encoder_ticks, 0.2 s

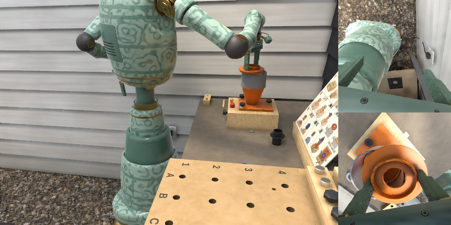R joints 31 53 -27 111 111 -133 -21, 401 -344 1028, 1 1 -100, -97 -25 -1, 80. L joints -56 -10 16 128 39 -81 115, 44 266 816, 6 -10 -99, 91 40 1, 110. Torso joints 452. Base. Camera -688 -1310 1395, 49 78 -39, 84 -55 -4
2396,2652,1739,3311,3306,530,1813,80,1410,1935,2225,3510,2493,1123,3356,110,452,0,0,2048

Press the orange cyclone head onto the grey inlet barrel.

2408,2643,1731,3300,3304,526,1814,70,1410,1936,2225,3510,2493,1123,3356,110,453,0,0,2048
